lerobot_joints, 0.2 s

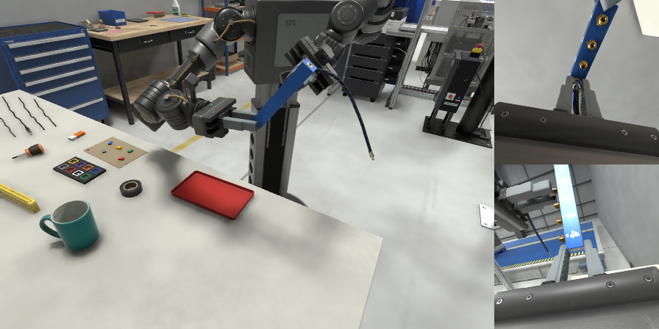R joints 20 46 2 110 -41 12 -117, 584 -296 300, 64 76 10, 76 -64 -4, 24. L joints 129 -17 -132 95 -7 -52 -159, 604 -225 392, 76 -65 -4, 46 59 -67, 12. Torso joints 775. Camera 1089 -442 560, -79 21 -57, 23 97 3
{"right_j1.pos": 20.1, "right_j2.pos": 46.0, "right_j3.pos": 1.8, "right_j4.pos": 110.1, "right_j5.pos": -41.0, "right_j6.pos": 12.5, "right_j7.pos": -116.5, "right_grip.pos": 22, "left_j1.pos": 129.2, "left_j2.pos": -17.4, "left_j3.pos": -132.4, "left_j4.pos": 94.9, "left_j5.pos": -7.2, "left_j6.pos": -51.8, "left_j7.pos": -158.7, "left_grip.pos": 11, "t1.pos": 775.5}

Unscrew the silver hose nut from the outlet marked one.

{"right_j1.pos": 20.2, "right_j2.pos": 46.0, "right_j3.pos": 1.6, "right_j4.pos": 110.2, "right_j5.pos": -41.0, "right_j6.pos": 12.4, "right_j7.pos": -116.6, "right_grip.pos": 0, "left_j1.pos": 129.4, "left_j2.pos": -17.4, "left_j3.pos": -131.9, "left_j4.pos": 94.9, "left_j5.pos": -8.7, "left_j6.pos": -51.6, "left_j7.pos": -158.6, "left_grip.pos": 0, "t1.pos": 775.4}
